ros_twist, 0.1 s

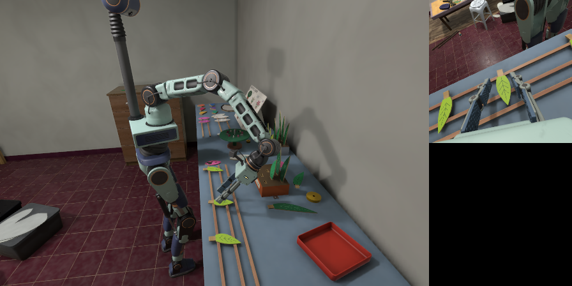R 165 -474 879, -56 32 -77, 50 87 0, 52. Base. Camera -126 -1133 1460, 34 83 -43, 92 -40 -4

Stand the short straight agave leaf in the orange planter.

twist: {linear: {x: 0.002, y: -0.001, z: -0.007}, angular: {x: 0.00, y: 0.00, z: 0.00}}
gripper: {position: 0.052}
cmd_vel: {linear: {x: 0.000, y: 0.000}, angular: {z: 0.00}}
